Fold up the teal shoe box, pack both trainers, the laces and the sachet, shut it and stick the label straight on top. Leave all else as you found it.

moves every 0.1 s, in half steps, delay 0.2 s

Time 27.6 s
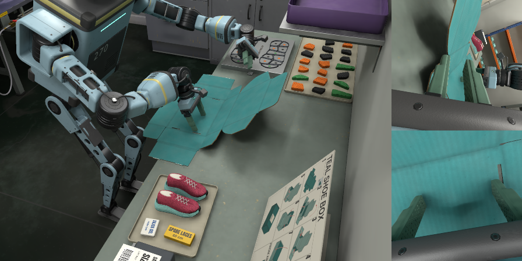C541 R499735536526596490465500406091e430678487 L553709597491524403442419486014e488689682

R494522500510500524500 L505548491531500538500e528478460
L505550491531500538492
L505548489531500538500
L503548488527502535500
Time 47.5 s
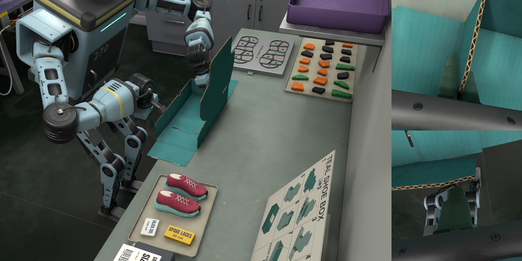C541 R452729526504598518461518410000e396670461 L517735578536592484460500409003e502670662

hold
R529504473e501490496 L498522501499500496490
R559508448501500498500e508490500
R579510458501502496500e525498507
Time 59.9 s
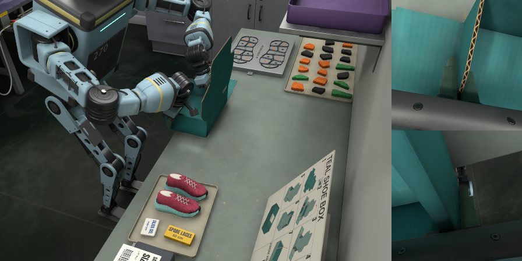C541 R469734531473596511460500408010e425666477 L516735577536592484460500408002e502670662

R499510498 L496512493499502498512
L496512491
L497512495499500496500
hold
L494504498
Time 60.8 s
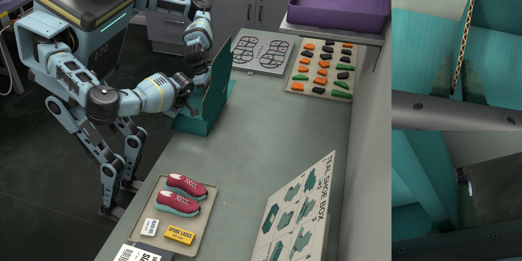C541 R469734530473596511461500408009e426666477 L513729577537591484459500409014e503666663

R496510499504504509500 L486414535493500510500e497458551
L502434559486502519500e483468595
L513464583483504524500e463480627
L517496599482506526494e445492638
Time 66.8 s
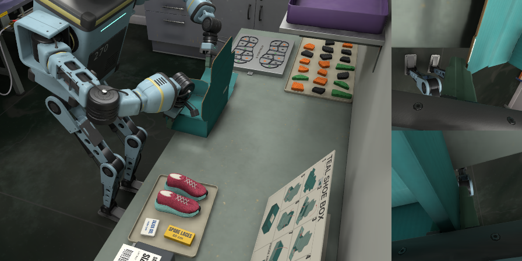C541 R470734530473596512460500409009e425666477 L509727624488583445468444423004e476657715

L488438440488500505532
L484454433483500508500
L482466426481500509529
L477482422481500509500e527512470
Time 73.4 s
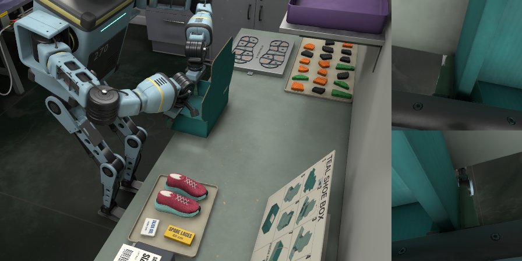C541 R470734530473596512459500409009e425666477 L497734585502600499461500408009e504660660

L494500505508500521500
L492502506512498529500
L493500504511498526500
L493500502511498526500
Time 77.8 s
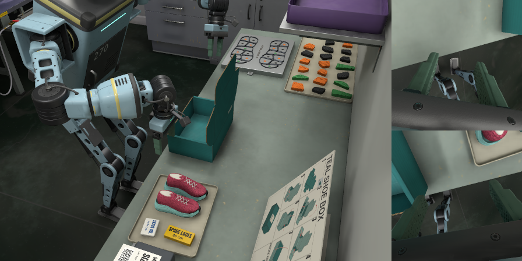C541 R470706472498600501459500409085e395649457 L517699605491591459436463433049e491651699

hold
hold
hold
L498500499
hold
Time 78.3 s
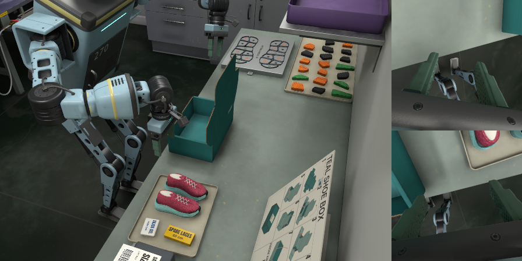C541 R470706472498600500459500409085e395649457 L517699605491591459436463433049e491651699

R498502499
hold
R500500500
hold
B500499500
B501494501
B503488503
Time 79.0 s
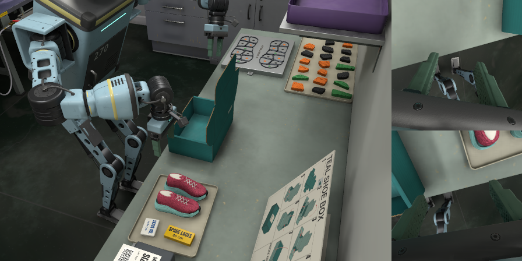C541 R470706471498600500459500409085e395649457 L517699605491591459436463433049e491651699

B505481505
B507475506
B508471507
B508469507
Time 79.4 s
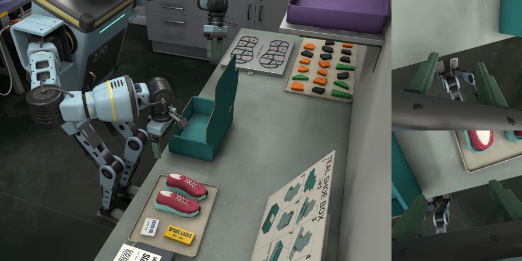C541 R470706466498600500460499408085e396649449 L515699601491591458437463432049e489651693

B508468508
B508467508
B508469508
L500500500 B507472507
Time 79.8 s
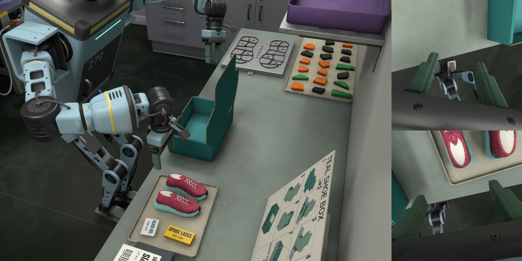C541 R471706454498600500462500407085e397649435 L513699589492591458438463431049e484651680

B506476506
B505481504
B503487503
B502494501
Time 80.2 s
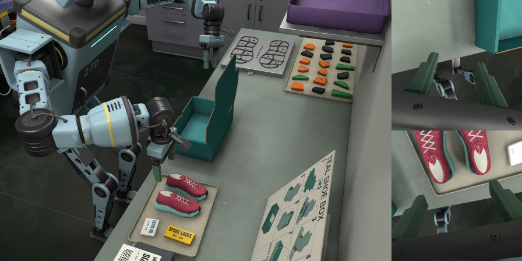C541 R472706443498600500464500407085e398649424 L511699579493591458440463429049e481651671

hold
hold
hold
hold
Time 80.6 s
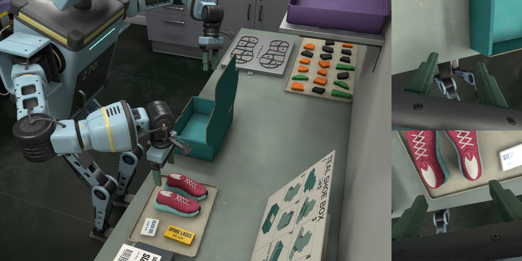C541 R472706441498600500464500407085e398649423 L511699578493591458440463429049e480651670

R511508470501492498490
R521518444501486498482
R520536445501486498500
R516552461499486498500
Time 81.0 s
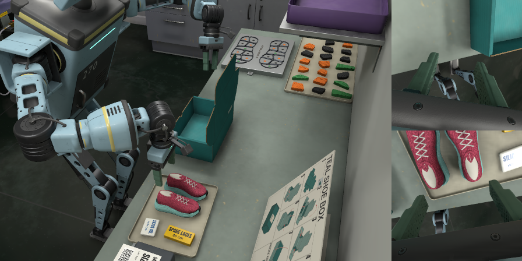C541 R474707437499600500468500405073e399650423 L511699578493591458440463429049e480651670

R506562479
R502562492
R500562500
R499558502e505518504
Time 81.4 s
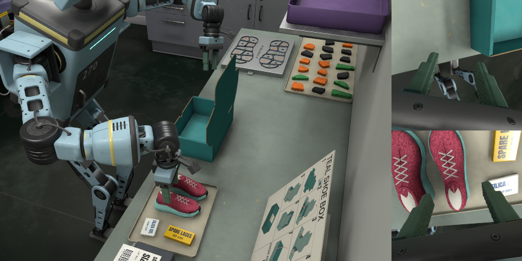C541 R476718430499600500475500403067e400655424 L511699578493591458440463429049e480651670

R500548500e505512504
R500532500
R500518500
hold
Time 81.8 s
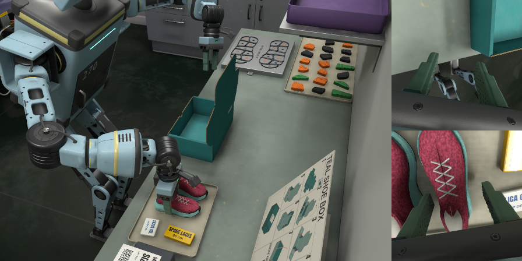C541 R476730430500600500475500403067e401659425 L511699578493591458440463429049e480651670

hold
R500500500500500500460
R500500500500500500460
R500500500500500500465
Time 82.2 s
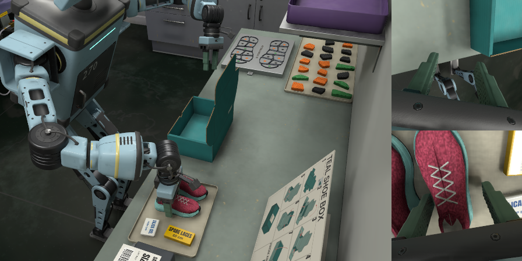C541 R476732430500600500475500403067e401659425 L511699578493591458440463429049e480651670

hold
hold
hold
hold
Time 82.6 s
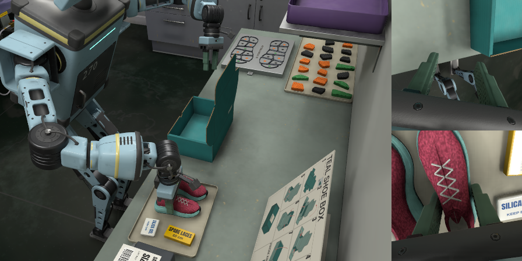C541 R476732430500600500475500403037e401659425 L511699578493591458440463429049e480651670

hold
hold
hold
hold
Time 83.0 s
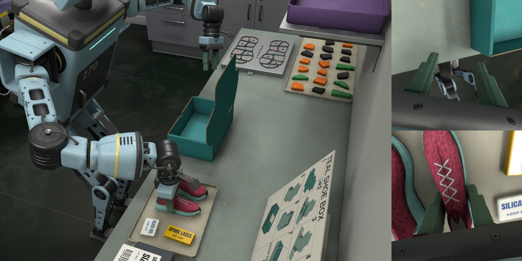C541 R476732430500600500475500403030e401659425 L511699578493591458440463429049e480651670

R500498500500500500495
hold
R502498501
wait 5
R500466500
R499432502
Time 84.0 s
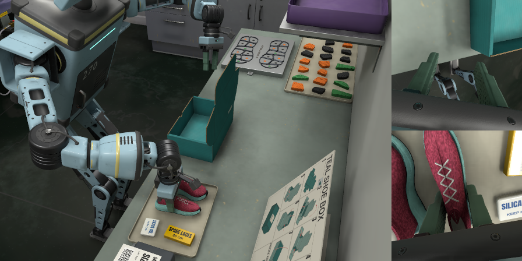C541 R476731430500600500475500403029e402659425 L511699578493591458440463429049e480651670

R497404512
R494396529
R492416564500502500500e499464498
R488448599502506501500e508474502
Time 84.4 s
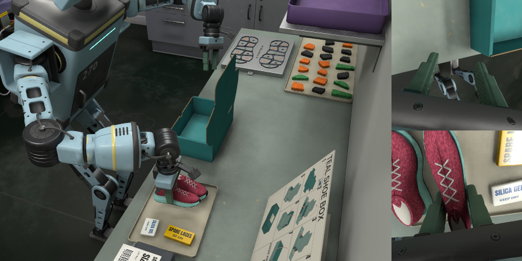C541 R476715432500600500475500403029e400652423 L511699578493591458440463429049e480651670

R489472618502506501500
R495486624499506502500
R508492623499506502500
R519496620502506501500e567498534
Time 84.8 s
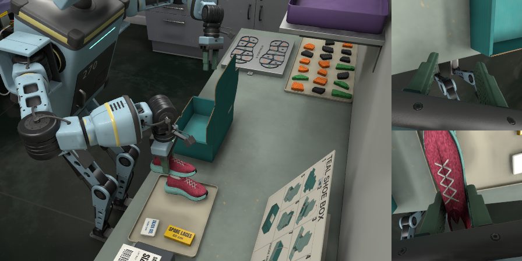C541 R474705454500600500472500404029e404649425 L511699578493591458440463429049e480651670

R529500621502508501500e578498546
R539500618500508500500e582502555
R545500617500506500500e585502566
R548502614501504498500e581502574
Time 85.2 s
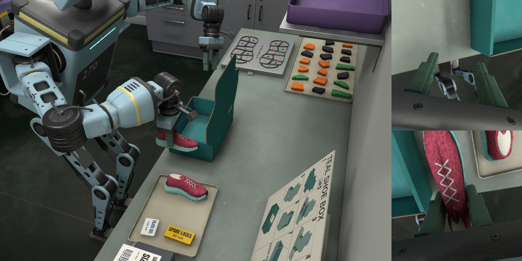C541 R479704480500600500466500406029e421649435 L511699578493591458440463429049e480651670

R550502613501504498500e576502581
R550502613e570502587
R552502613e566502596
R555504612e560502603
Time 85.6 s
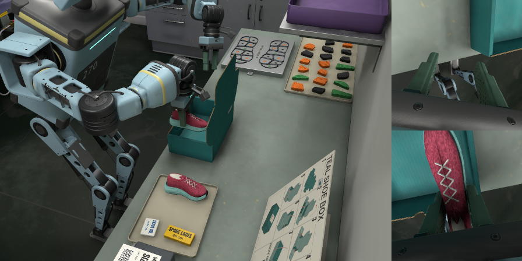C541 R490704506500600500463500407029e438650454 L511699578493591458440463429049e480651670

R558510609e553506611
R555514597e541508608
R535508560e522504569
R511504518e505502520
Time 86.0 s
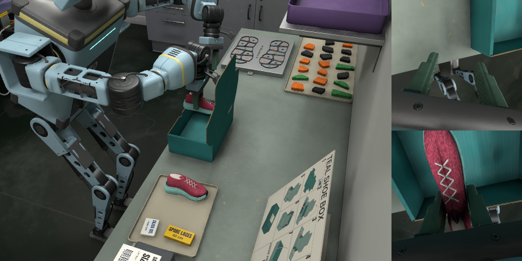C541 R502706530499600500463500407029e450651478 L511699578493591458440463429049e480651670

hold
hold
hold
hold
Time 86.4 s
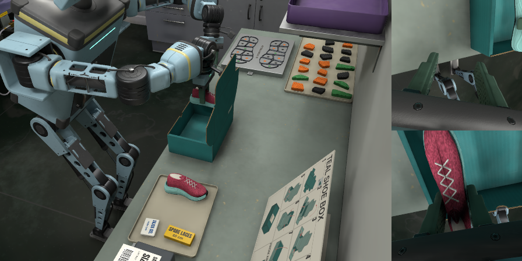C541 R504707535500600500463500407029e450651480 L511699577493591458440463429049e480651670

R500516500
R502534499
R502556501
R499570502
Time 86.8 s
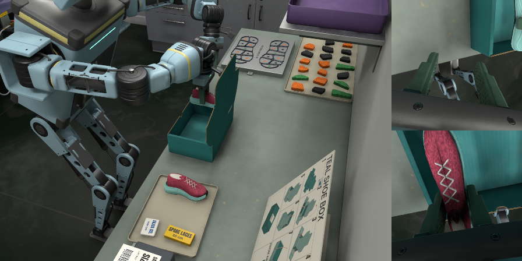C541 R504709535500600500463500407029e450653481 L511699578493591458440463429049e480651670

R500576500
R500572500e498532508
R500556500
R500534500500502500523
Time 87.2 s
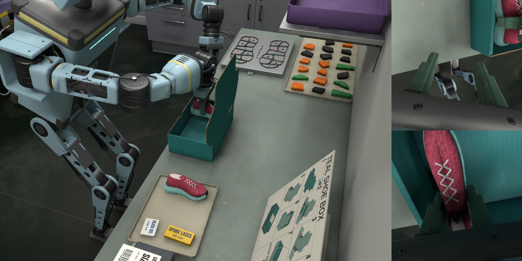C541 R505725535500600500463500407029e450661483 L511699578493591458440463429049e480651670

R500514500
hold
hold
hold
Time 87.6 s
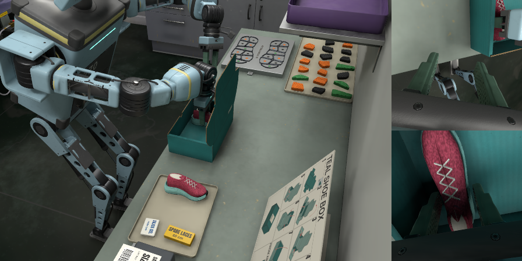C541 R505731535500600500462500407052e449664483 L511699578493591458440463429049e480651670

hold
R500474500
R500448500
R501438498
R497438495
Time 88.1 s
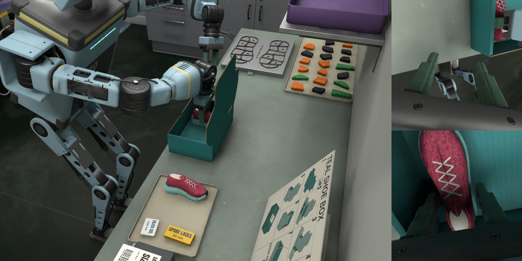C541 R505726535500600500462500407052e450661482 L511699578493591458440463429049e480651670

R492424479e496456470
R482416455500498500503e489450447
R469438422e474466417
R457472396499500502506e457486398
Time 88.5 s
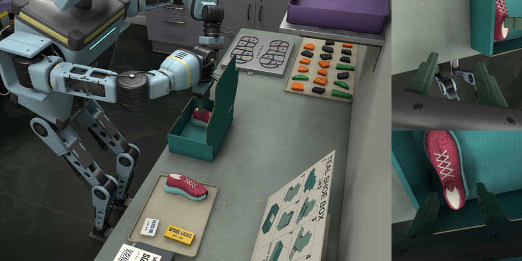C541 R503709530501600500463500407055e449652475 L511698578493591458440463429049e480651670

R453492384e445496394
R451498382501500502506e436498398
R451502382e431500407
R453502384500498500506e429500417
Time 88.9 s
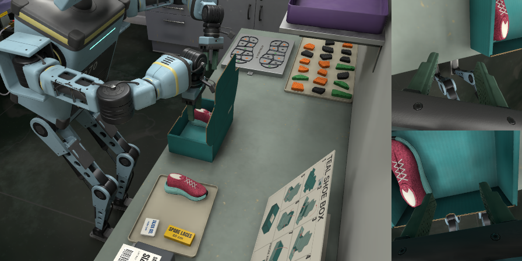C541 R493705506500600500463500407067e437650452 L511699578493591458440463429049e480651670

R453504384e422502423
R453504384499500502504e418500430
R455504383e418498439
R460506382e420500447
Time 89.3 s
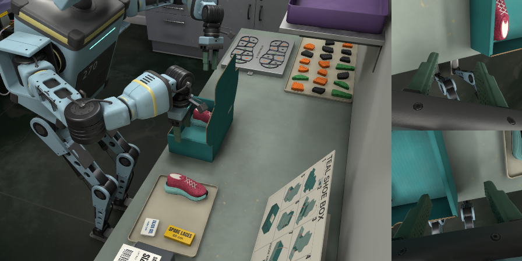C541 R482706480500600500464501407077e420650435 L511698578493591458440463429049e480651670

R475504380500500500500e432498461
R491502387
R497502430
R500502479
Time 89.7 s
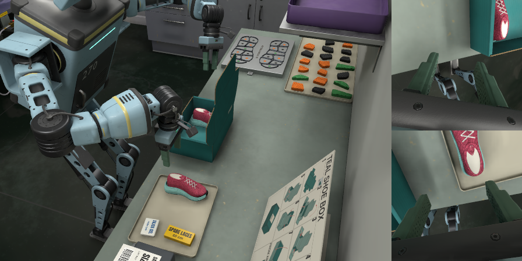C541 R476707454500600501464501407077e405650426 L511698578493591458440463429049e480651670

hold
hold
R500500500
hold
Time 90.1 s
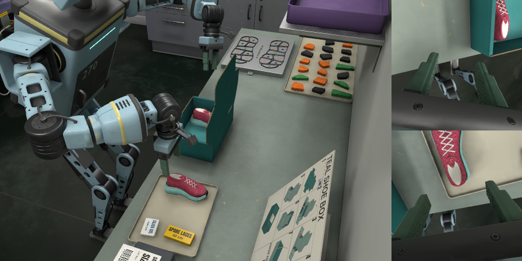C541 R476707451500600500464500407077e404650425 L511699578493591458440463429049e480651670

R514510494500496500500
R537528486500494500500
R540548485500494500500
R523564492
R507570498500498500500
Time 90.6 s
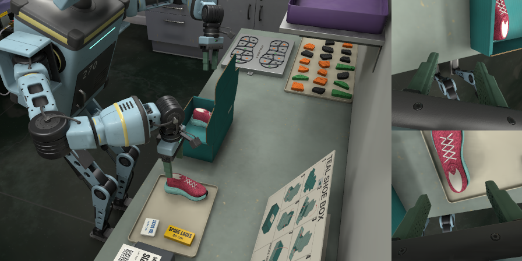C541 R481711449500600501466500406077e408653428 L511699578493591458440463429049e480651670

R501568498e505524506
R500558500
R500546500
R500530500
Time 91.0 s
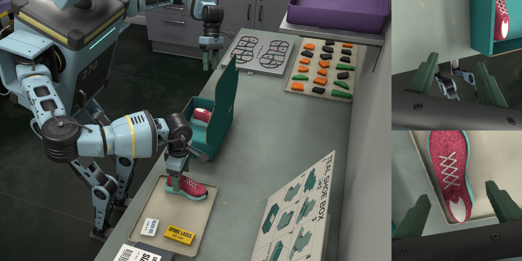C541 R483726448499600500468500405077e410659429 L511699578493591458440463429049e480651670

R498514499
hold
hold
R500498500500500500460
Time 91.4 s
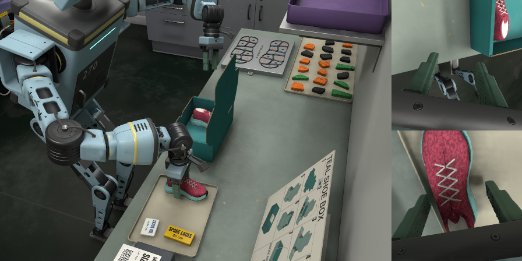C541 R483731448500600500468500405077e410660430 L511699578493591458440463429049e480651670

R500498500500500500460
R500500500500500500460
R500500500500500500465
hold
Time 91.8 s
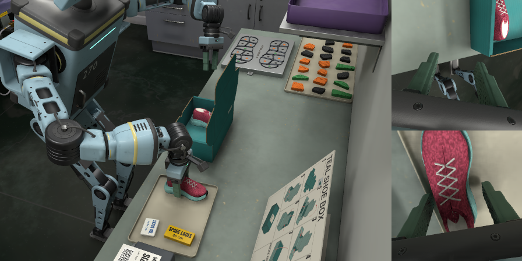C541 R483731448500600500468500405053e410660430 L511699578493591458440463429049e480651670

hold
hold
hold
hold
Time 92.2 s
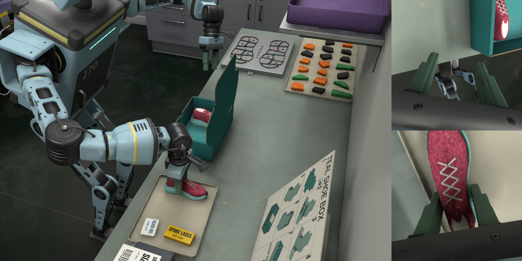C541 R483731448500600500468500405035e410660430 L511699578493591458440463429049e480651670

hold
hold
R500472500
R500440500500500500494
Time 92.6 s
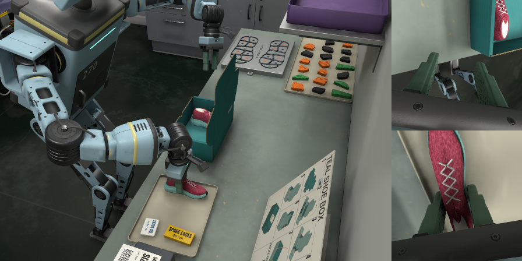C541 R483731448500600500468500405030e410660430 L511699578493591458440463429049e480651670

R499412502
R493400510e491454489
R473412534500502500500e483456487
R455434560500504500500
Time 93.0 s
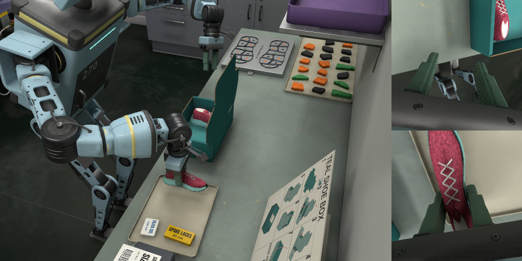C541 R483717449500600500468500405029e409653428 L511699578493591458440463429049e480651670

R465460586500504500500
R485484602499504502500
R510496609499504502500
R528500610e571498544
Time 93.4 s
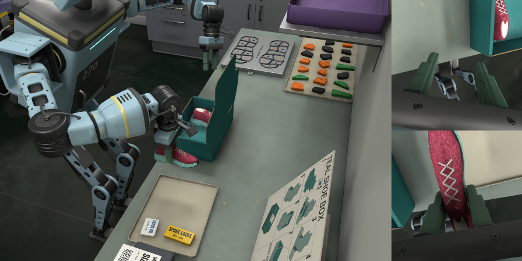C541 R476704464501600500465500406029e409649428 L511698578493591458440463429049e480651670

R538502607502502501500e576498553
R547504603e579502565
R555512595e577508572
R556518585e567510572
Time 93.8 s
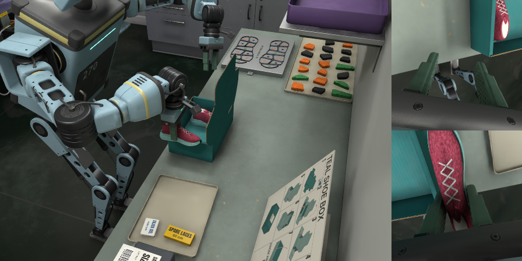C541 R482704488500600500463500407029e426649440 L511699578493591458440463429049e480651670

R535514552
R512502516
hold
hold
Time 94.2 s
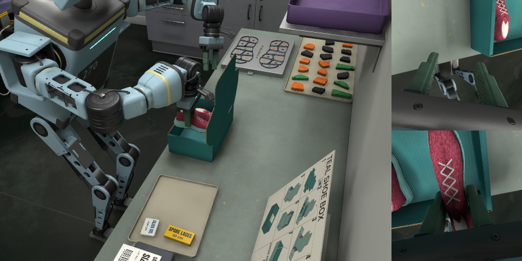C541 R492707503499600500463500407029e435651450 L511699578493591458440463429049e480651670

R500500500
hold
hold
R500500500
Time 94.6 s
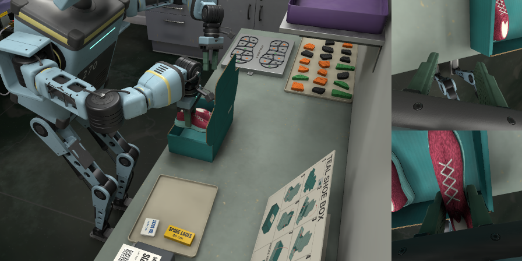C541 R491707502500600501463501407029e435651450 L511699578493591458440463429049e480651670

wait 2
R500518500
R500536500
R500556500500502500500
R499568502
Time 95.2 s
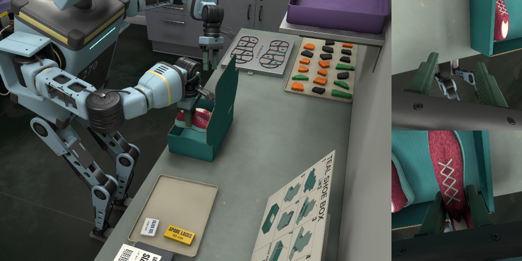C541 R491710502500600500463500407029e435653450 L511699578493591458440463429049e480651670

R499576502
R500572500e500532506
R500556500e500522506
R500534500500500500523
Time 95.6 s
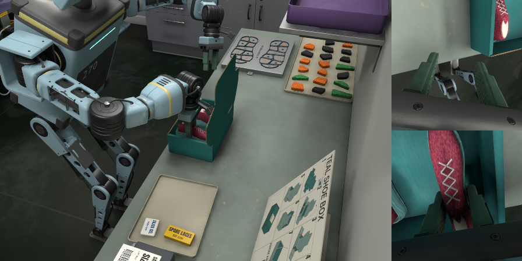C541 R491725503500600500463500407029e435661451 L511699578493591458440463429049e480651670

R500514500
R498506499
hold
hold
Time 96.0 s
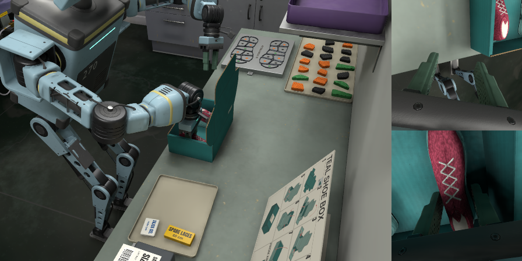C541 R491732503500600500463500407052e435663452 L511699578493591458440463429049e480651670

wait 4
R501498498
hold
R500500500
hold
